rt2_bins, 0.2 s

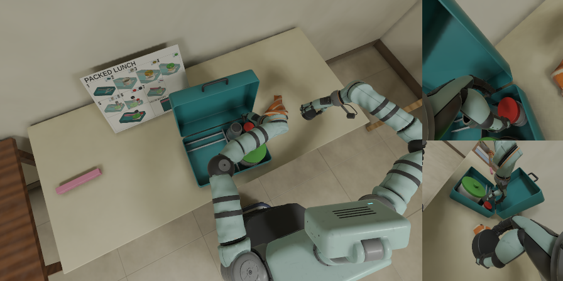R 533 -309 941, 0 0 -100, 42 91 0, 53, tips 13 9 105, 17 75 107, 3 74 106. L 590 -54 877, 0 0 -100, -91 -42 0, 57, tips 13 -4 104, 18 -73 106, 4 -74 106. Base. Camera 286 297 1823, 29 -15 -95, -33 -94 5

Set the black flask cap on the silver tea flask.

0 128 128 128 128 128 128 136 128 128 128 128 128 128 128 128 128 128 128 139 128 128 128 54 128 132 128 128 124 128 128 123 128 128 128 128
